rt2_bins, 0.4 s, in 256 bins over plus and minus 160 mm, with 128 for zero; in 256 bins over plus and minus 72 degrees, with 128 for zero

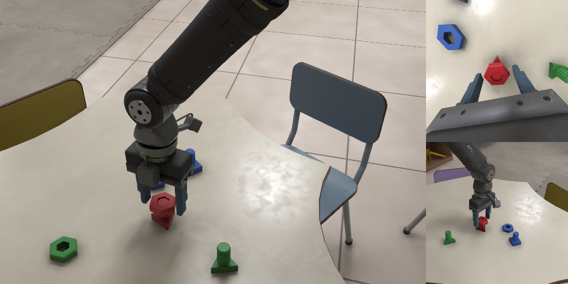R 545 375 574, 0 0 -100, -81 -58 0, 66. Camera -36 587 1172, 70 -39 -60, -49 -87 -1

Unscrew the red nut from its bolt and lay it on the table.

0 128 128 128 128 128 39 102
